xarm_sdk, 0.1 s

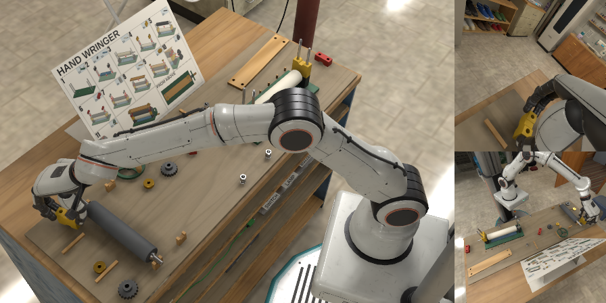R 811 231 56, 0 0 -100, 100 0 0, 49, tips 22 31 176, 35 100 178, 8 102 177, -14 58 85, -30 57 77. Camera 212 754 1172, 20 -59 -78, -94 -33 1
arm.set_servo_cartesian([810.5, 231.1, 56.5, 179.9, -0.1, 89.7])
arm.set_gripper_position(304)
arm.move_thumb(21.9, 30.5, 176.3)
arm.move_index(34.6, 99.6, 177.8)
arm.move_middle(8.0, 101.5, 177.3)
arm.move_ring(-13.8, 57.7, 85.0)
arm.move_little(-30.2, 57.3, 76.8)

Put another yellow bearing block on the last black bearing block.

arm.set_servo_cartesian([811.1, 230.8, 56.2, 179.9, -0.1, 89.7])
arm.set_gripper_position(211)
arm.move_thumb(23.4, 57.4, 169.9)
arm.move_index(32.6, 87.0, 174.9)
arm.move_middle(8.1, 87.8, 173.3)
arm.move_ring(-13.8, 58.5, 81.5)
arm.move_little(-30.1, 58.2, 74.1)
